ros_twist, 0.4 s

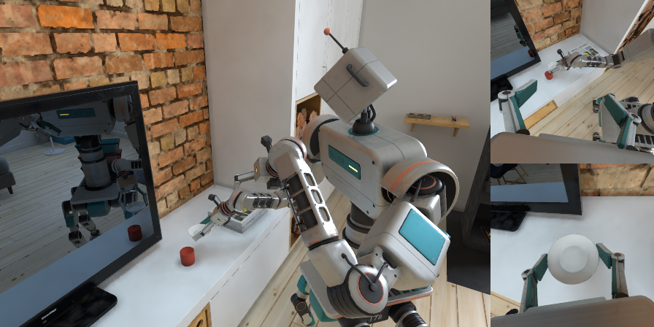R 672 -332 157, 69 -27 -67, -37 -93 -2, 107. L 480 27 547, 8 -74 -67, -99 2 -14, 144. Camera 721 876 994, -21 -90 -39, -97 23 -2

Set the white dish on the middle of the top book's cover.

right_twist: {linear: {x: -0.146, y: -0.181, z: 0.024}, angular: {x: -0.01, y: -0.01, z: -0.24}}
right_gripper: {position: 0.097}
left_twist: {linear: {x: 0.000, y: 0.000, z: 0.000}, angular: {x: 0.00, y: 0.00, z: 0.00}}
left_gripper: {position: 0.144}
